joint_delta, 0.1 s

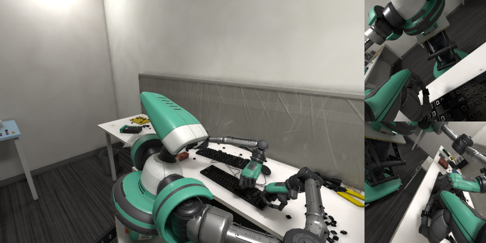R joints 111 57 -89 95 127 -81 -73, 517 -177 87, 1 1 -100, -32 95 0, 3, tips 17 33 106, 18 59 107, 6 44 65, -10 42 57, -22 41 52. L joints 109 9 -86 63 125 -103 -102, 508 -27 84, -1 0 -100, 94 33 -1, 4, tips 18 -33 106, 18 -60 108, 6 -44 64, -10 -42 57, -22 -42 52. Torso joints 107. Base. Camera -85 -618 702, 38 87 -33, 92 -40 -1

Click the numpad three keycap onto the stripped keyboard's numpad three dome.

R500500500501499500501497t500502498i501496498m500500500r500500500l501499501 L500502500503500501500496t500497499i501503499m500500501r500500500l501501501 B524474495
